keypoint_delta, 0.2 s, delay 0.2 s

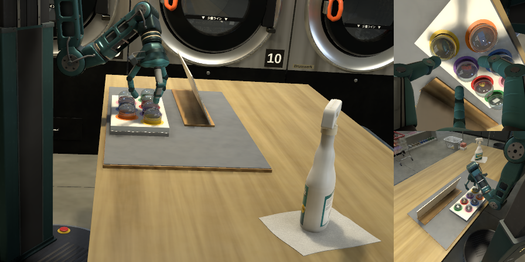R -105 449 1700, 0 100 1, -44 -1 90, 70, tips 0 -44 152, 38 22 152, -37 21 152. Base. Camera 560, 2 31 95, 100 -8 0

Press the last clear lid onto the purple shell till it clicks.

R491462414502499494498500503t500498501i502501501m498502500 B500500500
